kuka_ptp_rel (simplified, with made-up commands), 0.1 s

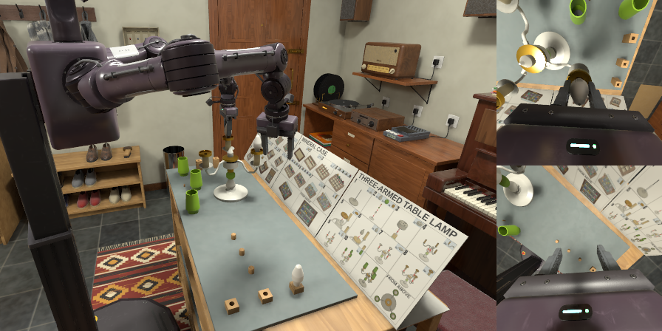R joints 120 64 -117 94 -76 13 88, 531 -361 369, 18 11 -98, 53 -85 0, 68. L joints 101 6 -132 47 -67 36 -59, 646 152 275, -1 0 -100, 22 98 0, 33. Torso joints 880. Base. Camera -22 -1033 714, 50 76 -41, 84 -55 1

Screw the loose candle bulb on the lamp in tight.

R: PTP_REL {A1 0.26, A2 -0.06, A3 0.09, A4 -0.06, A5 -0.32, A6 0.16, A7 -0.02}
L: PTP_REL {A1 0.30, A2 -0.04, A3 -0.02, A4 0.08, A5 -0.25, A6 0.08, A7 -3.27}
L: GRIP(0.0)
SET_torso({t1 -2.5})
